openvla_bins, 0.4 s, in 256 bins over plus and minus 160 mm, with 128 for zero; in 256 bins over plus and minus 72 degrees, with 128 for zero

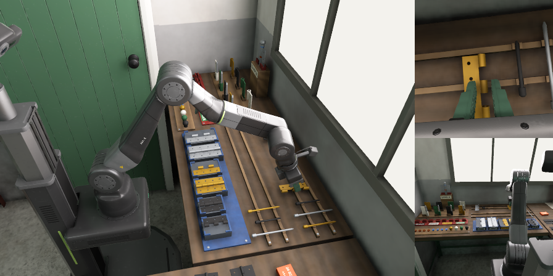R 311 167 1110, 38 66 64, 16 64 -75, 21. Base. Camera 881, -2 -77 -64

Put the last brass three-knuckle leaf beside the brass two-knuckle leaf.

128 130 131 128 128 128 48 128 128 128
